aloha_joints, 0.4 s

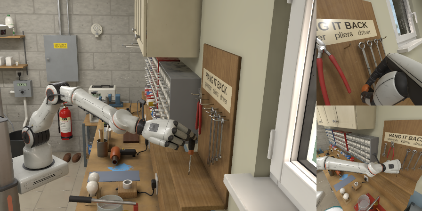R joints 87 34 69 93 24 -55, 255 -875 168, 75 -47 -47, -32 -87 36, 5, tips 23 48 176, 22 85 178, 9 63 93, -14 60 82, -31 58 75. Torso joints 593. Camera -761 -1529 651, 75 61 -28, 64 -77 2
[1.518, 0.596, 1.206, 1.630, 0.427, -0.968, 0.04, 0.023, 0.048, 0.176, 0.022, 0.085, 0.178, 0.009, 0.063, 0.093, -0.014, 0.060, 0.082, -0.031, 0.058, 0.075, 0.593]

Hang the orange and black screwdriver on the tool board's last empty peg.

[1.525, 0.564, 1.102, 1.123, 0.430, -0.301, 0.00, 0.023, 0.056, 0.174, 0.023, 0.077, 0.176, 0.009, 0.064, 0.090, -0.014, 0.062, 0.079, -0.031, 0.059, 0.072, 0.593]
